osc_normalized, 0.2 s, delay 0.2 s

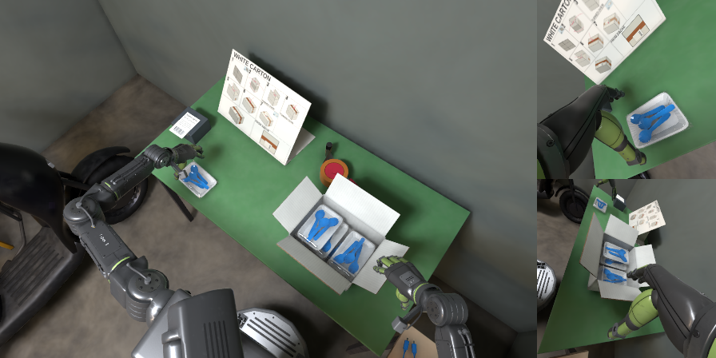R 416 -274 268, 0 1 -100, 50 87 1, 96, tips 15 -15 122, 21 106 124, 4 109 124, -13 109 120, -28 107 100. L 472 543 104, -6 13 -99, -99 13 8, 96, tips 15 20 118, 21 -112 121, 4 -114 121, -13 -115 117, -28 -112 97. Base. Camera 107 -160 1311, 35 30 -89, 55 -84 -7

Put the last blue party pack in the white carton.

[0.000, 0.000, 0.000, 0.000, 0.000, 0.000, -1.00, 0.000, 0.000, 0.000, 0.000, 0.000, 0.000, 0.000, 0.000, 0.000, 0.000, 0.000, 0.000, 0.000, 0.000, 0.000, 0.003, -0.017, -0.175, 0.000, 0.004, -0.017, -1.00, 0.000, 0.000, 0.000, 0.000, 0.000, 0.000, 0.000, 0.000, 0.000, 0.000, 0.000, 0.000, 0.000, 0.000, 0.000, 0.000, 0.000, 0.000]
